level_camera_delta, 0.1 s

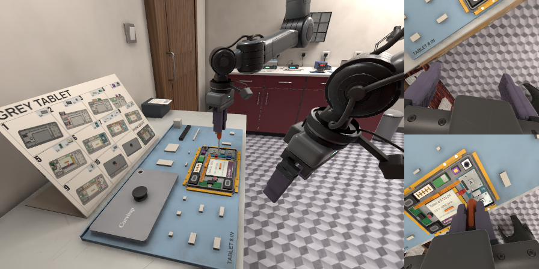R 55 273 567, 0 100 1, 54 0 84, 16. L 167 257 285, -16 96 23, 82 0 58, 94. Base. Camera 395, -1 47 88, 100 1 0

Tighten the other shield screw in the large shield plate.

R500499500499445500498 L500500500 B500500500
